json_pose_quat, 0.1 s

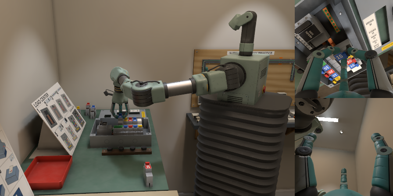R 205 -203 345, -1 15 99, 90 -43 7, 142, tips 0 -82 147, 71 41 147, -71 41 147. L 586 281 110, 11 -13 -99, 60 -78 17, 23, tips 0 19 145, 17 -9 146, -17 -10 145. Base. Camera -260 1302 604, 53 -80 -29, -84 -55 1
{"right": {"position": [0.205, -0.203, 0.345], "rotation": [0.529, -0.037, -0.067, -0.845], "gripper": 0.142, "thumb": [0.000, -0.082, 0.147], "index": [0.071, 0.041, 0.147], "middle": [-0.071, 0.041, 0.147]}, "left": {"position": [0.586, 0.281, 0.110], "rotation": [0.077, 0.944, 0.320, 0.031], "gripper": 0.023, "thumb": [0.000, 0.019, 0.145], "index": [0.017, -0.009, 0.146], "middle": [-0.017, -0.010, 0.145]}, "base": [0.000, 0.000, 0.000]}

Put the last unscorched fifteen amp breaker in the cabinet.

{"left": {"position": [0.585, 0.281, 0.109], "gripper": 0.008, "thumb": [0.000, 0.008, 0.140], "index": [-0.001, -0.001, 0.136], "middle": [0.000, -0.002, 0.136]}}
